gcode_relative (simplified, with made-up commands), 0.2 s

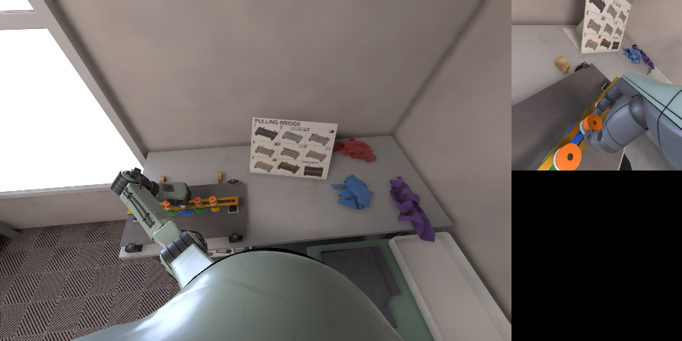R 492 409 133, 1 1 -100, 49 -87 0, 15, tips 20 32 148, 21 79 150, 8 54 76, -14 52 67. Base. Head 10 53. Camera 103 13 948, 60 10 -80, 17 -98 0

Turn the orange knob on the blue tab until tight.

G91 G1 X-0.1 Y0.2 Z-0.5 A0.0 B0.0 C-13.2 S0.2
M100 (thumb) -2.0 -9.6 3.1
M100 (index) -1.4 9.0 3.3
